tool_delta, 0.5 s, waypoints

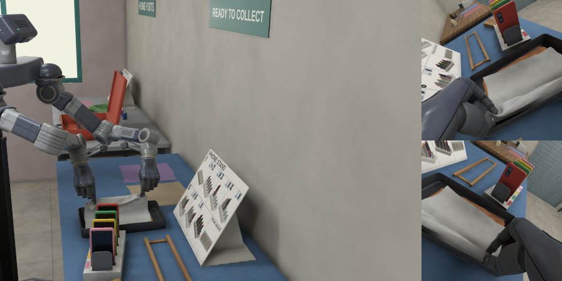R -429 750 1689, 17 98 5, 32 0 -95, 0, tips 15 38 125, 16 53 126, 6 45 63, -10 43 56, -22 42 51. L -249 743 1750, -17 98 -6, -32 0 95, 0, tips 9 -42 122, 17 -51 123, 7 -45 63, -10 -43 56, -22 -42 51. Base. Camera 820, 1 28 96, 100 -4 0

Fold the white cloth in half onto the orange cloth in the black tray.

R500520497494499499500t501514495i502486495m500499501r500499500l500500500 L500478500507500501500t510472486i506525485m500500500r500500500l500500500 B500500500
